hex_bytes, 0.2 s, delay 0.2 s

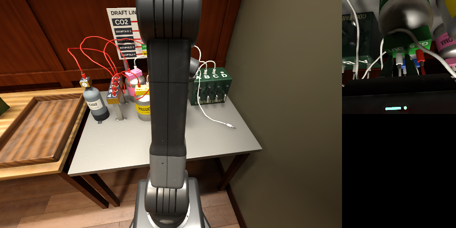R 55 462 720, -9 74 66, -99 0 -14, 26. Base. Head -2 45. Camera 697, 0 71 71, 100 0 0

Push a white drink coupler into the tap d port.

8037FD6F2800800800C2D800800800800800
